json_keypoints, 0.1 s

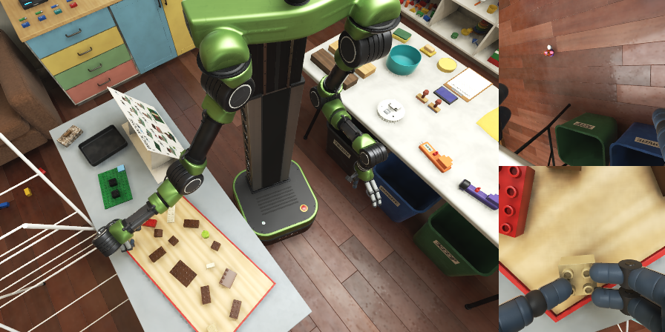R 191 -747 830, -2 0 -100, 99 -11 -2, 14, tips 0 -17 129, 12 15 131, -12 15 131. L 370 235 873, 55 3 -84, -83 -4 -55, 126, tips 0 75 145, 12 -74 147, -12 -73 147. Base. Camera 709 -360 2107, -46 13 -88, 34 94 -3
{"right": {"points": [193.6, -747.0, 949.6, 173.9, -744.9, 830.0, 208.1, -748.6, 829.3], "thumb": [0.0, -16.7, 129.2], "index": [11.5, 14.7, 130.7], "middle": [-11.5, 14.7, 130.6]}, "left": {"points": [304.0, 231.3, 973.0, 308.8, 231.7, 832.6, 430.7, 238.3, 912.8], "thumb": [0.0, 75.2, 145.4], "index": [11.5, -74.1, 146.5], "middle": [-11.5, -73.5, 146.5]}, "base": [0.0, 0.0, 0.000]}

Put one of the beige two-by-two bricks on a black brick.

{"right": {"points": [137.2, -755.7, 984.7, 124.6, -754.8, 864.9, 144.5, -756.2, 864.5], "thumb": [0.0, 4.0, 113.8], "index": [11.5, -1.4, 121.6], "middle": [-11.5, -1.3, 121.6]}, "left": {"points": [303.7, 231.6, 973.1, 308.5, 231.9, 832.7, 430.4, 238.5, 912.9]}, "base": [0.1, 0.0, 0.000]}
